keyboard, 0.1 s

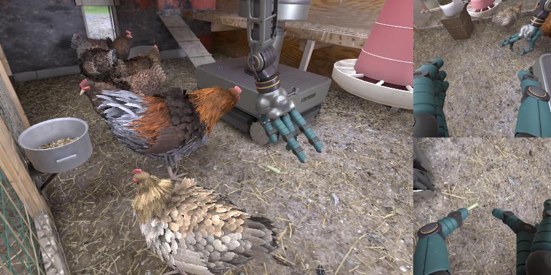R 325 505 756, 38 92 -9, 35 -23 -91, 67, tips 0 -55 231, 37 161 209, 0 41 233, -37 161 209. L 762 94 876, -41 61 -68, -73 23 65, 202, tips 0 120 232, 37 -117 234, 0 -117 234, -37 -117 234. Camera 675, 2 55 84, 100 -4 0

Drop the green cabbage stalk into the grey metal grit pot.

R> d1 f9 w2 q3 j3 x3
